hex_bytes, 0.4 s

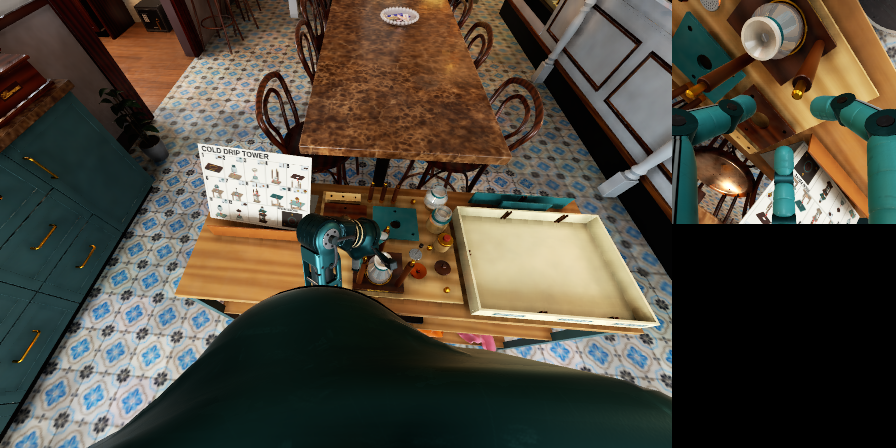R 70 600 291, 14 96 24, -95 20 -24, 52, tips 0 -35 153, 29 17 152, -29 17 153. Base. Head -11 59. Camera 869, 0 85 52, 100 0 0

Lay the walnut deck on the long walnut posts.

4AD8E0B116EE87D66B7538007A580185882C8017A382E801800800800800800
